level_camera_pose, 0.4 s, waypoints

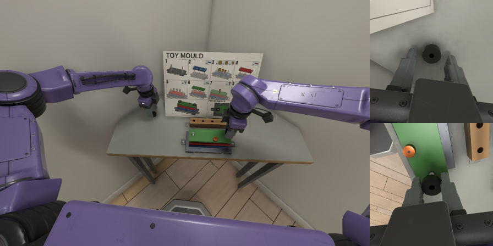R 174 491 292, 0 100 0, 15 0 99, 30. L -163 565 457, 1 100 0, -28 1 -96, 47. Base. Camera 1422, 0 83 56, 100 0 0
R543623323500600500515500599030 L459641364501600500472501404047 B500500500

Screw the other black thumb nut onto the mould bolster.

R543624324500600500515500599020
